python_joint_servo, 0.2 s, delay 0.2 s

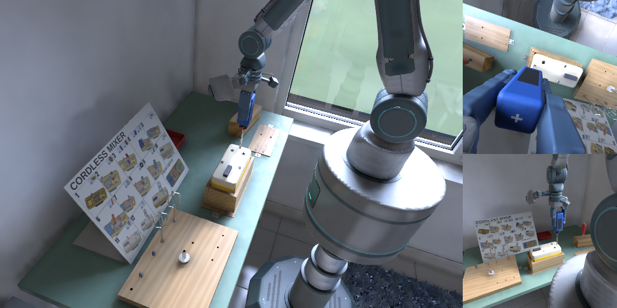R joints 15 20 128 -1 31 -7, 426 -108 1064, 0 -1 -100, 12 99 -1, 41. Torso joints 320. Base. Camera 351 767 1661, 8 -75 -66, -97 -20 10
arm.servo_j([0.262, 0.357, 2.237, -0.017, 0.542, -0.126])
arm.gripper.move(0.041)
torso.move(0.320)
base.move(0.000, 0.000, 0.000)

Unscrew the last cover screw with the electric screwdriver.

arm.servo_j([0.263, 0.370, 2.238, -0.012, 0.533, -0.133])
arm.gripper.move(0.031)
